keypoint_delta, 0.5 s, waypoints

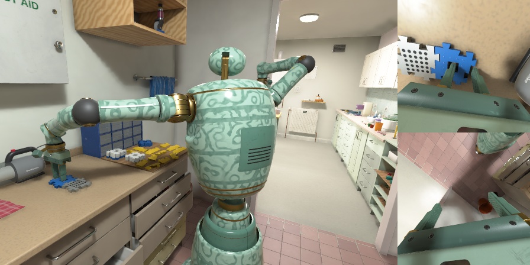R 409 117 1391, 0 100 0, -86 0 -51, 110. L -587 425 836, 1 100 0, -91 1 42, 38. Base. Camera 445, 1 24 97, 100 -4 0

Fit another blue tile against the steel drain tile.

R500500500 L503472500500500500500500500 B500500500
